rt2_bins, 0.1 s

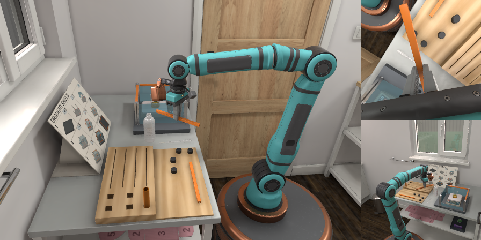R 496 162 980, 0 1 -100, 24 97 1, 11. Base. Camera 154 1159 1572, 27 -82 -50, -95 -33 2

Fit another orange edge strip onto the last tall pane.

0 140 114 128 128 128 142 255 128 128 128
